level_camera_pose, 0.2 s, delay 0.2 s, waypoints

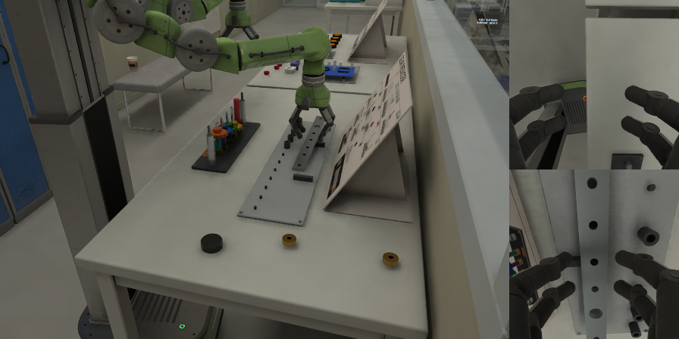R 152 493 1086, 3 100 9, -94 0 33, 44, tips 18 -30 146, 18 30 147, -18 30 147, -18 -30 147. L -67 374 1574, 0 100 0, 95 0 -30, 59, tips 18 38 138, 18 -37 138, -18 -38 138, -18 38 138. Base. Camera 544, -1 49 87, 100 3 0
R538623521503600509406500533044t500500500i500500500m500500500r500500500 L483594643500600500595500470059t500500500i500500500m500500500r500500500 B500500500

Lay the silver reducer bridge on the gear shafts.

R538628521503600509406500533027t500510500i500489500m500489500r500511500 L483593643500600500595500470060t500501500
